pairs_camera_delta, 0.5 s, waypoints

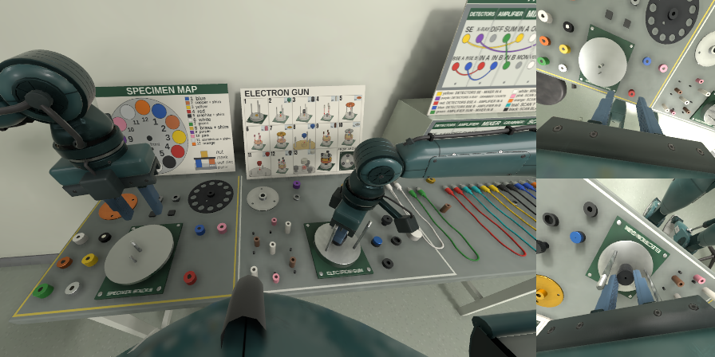R 173 126 444, 0 73 68, -63 53 -57, 28. L -228 56 342, 0 73 68, 97 -16 17, 40. Base. Camera 464, 0 -74 -68

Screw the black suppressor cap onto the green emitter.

R: position x=+0 y=+2 z=+2 rotation rx=+0.1 ry=+7.8 rz=+7.8 grip=-28 | L: position x=+0 y=+0 z=+0
